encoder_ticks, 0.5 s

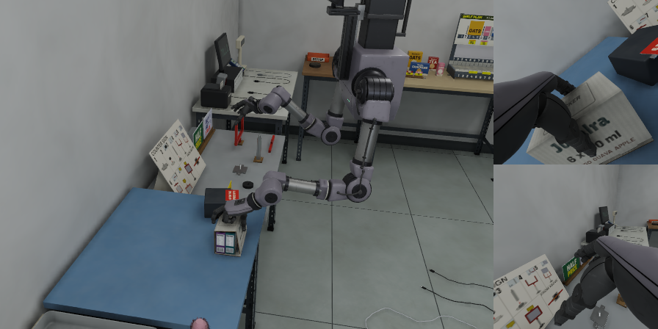R joints 2 -4 129 135 78 -100, 520 -283 1100, 70 -10 -71, 10 -97 23, 96, tips 15 -12 123, 26 105 124, 5 106 125, -16 106 122, -40 102 103. L joints 0 12 98 19 -48 -10, 528 316 903, 23 -3 -97, -96 15 -23, 96, tips 15 8 124, 26 -107 124, 5 -106 126, -11 -40 66, -27 -38 60. Torso joints 577. Base. Camera 505 1656 1865, -2 -88 -47, -100 1 3
2068,2008,3516,3587,2934,912,96,15,-12,123,26,105,124,5,106,125,-16,106,122,-40,102,103,2052,2182,3163,2265,1497,1939,96,15,8,124,26,-107,124,5,-106,126,-11,-40,66,-27,-38,60,577,0,0,2048

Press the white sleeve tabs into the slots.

2068,2008,3516,3588,2934,912,96,15,-12,123,26,105,124,5,106,125,-16,106,122,-40,102,103,2051,2182,3162,2265,1498,1939,96,15,6,125,26,-105,125,5,-107,126,-11,-40,67,-27,-38,60,577,0,0,2048
